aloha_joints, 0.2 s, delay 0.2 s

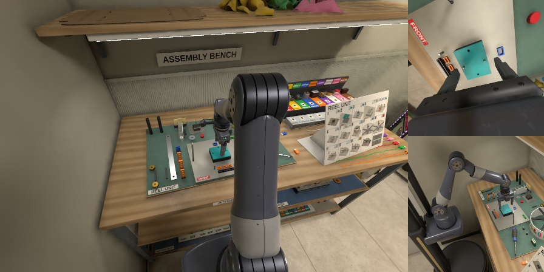R joints 9 39 82 0 58 -97, 531 -76 89, 0 1 -100, 100 -4 0, 83. Torso joints 519. Base. Camera 20 133 688, 70 -18 -70, -25 -97 0
[0.162, 0.685, 1.439, 0.006, 1.019, -1.698, 0.76, 0.519, 0.000, 0.000, 0.000]

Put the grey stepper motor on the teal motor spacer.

[0.108, 0.780, 1.207, 0.012, 1.108, -1.209, 0.53, 0.519, 0.000, 0.000, 0.000]
